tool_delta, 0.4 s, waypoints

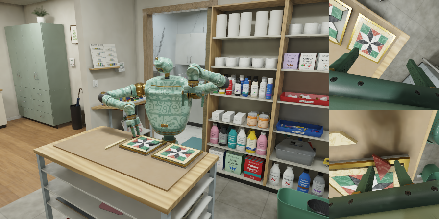R -215 625 1620, 23 96 -16, 45 4 89, 45. L 176 337 1397, 0 100 0, 96 0 -28, 110. Base. Camera 1555, 0 26 97, 100 0 0

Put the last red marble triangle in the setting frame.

R498500494500500500477 L500500500 B500500500
